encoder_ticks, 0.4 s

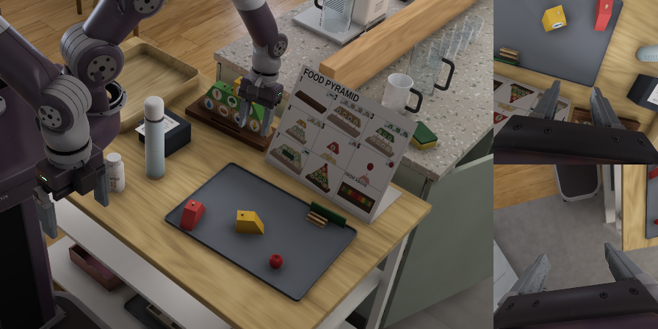R joints -22 -4 21 110 0 54 22, 342 -71 432, 0 0 -100, 0 100 0, 94. L joints 72 39 31 81 8 38 24, 202 553 193, 4 -17 -98, -98 -22 0, 52. Torso joints 771. Base. Camera 1055 -531 1284, -47 59 -66, 74 67 7
1793,1997,2288,3298,2047,2657,2303,94,2863,2488,2404,2967,2143,2484,2320,52,771,0,0,2048

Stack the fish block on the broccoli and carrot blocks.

1794,1998,2288,3297,2048,2658,2302,94,2727,2497,2444,2990,2101,2428,2156,52,771,0,0,2048
